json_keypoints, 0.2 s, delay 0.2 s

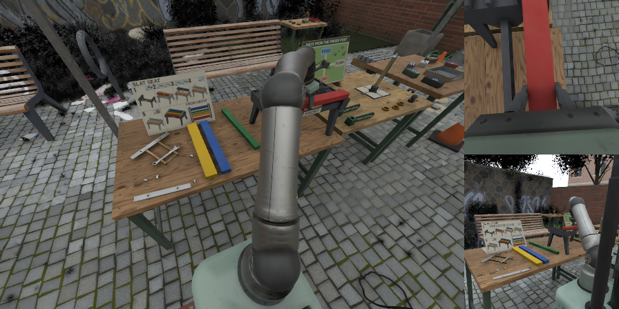R 537 -477 252, 0 -42 -91, -100 0 0, 50. Camera 6 121 679, 62 -25 -75, -37 -93 0
{"arm": {"points": [537.7, -426.6, 361.1, 572.3, -477.5, 252.3, 502.5, -477.4, 252.4]}}

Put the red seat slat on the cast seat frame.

{"arm": {"points": [537.6, -430.0, 351.9, 567.3, -482.8, 244.1, 507.6, -482.7, 244.1]}}
